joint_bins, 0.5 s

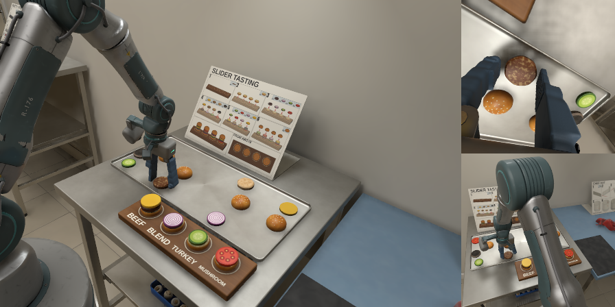R joints 21 35 112 11 35 -9, 509 -159 24, 3 10 -99, 35 93 10, 63. Torso joints 205. Base. Camera -321 -434 648, 85 4 -52, 8 -99 6

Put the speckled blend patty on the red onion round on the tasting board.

129 130 128 128 125 126 129 128 128 128 128
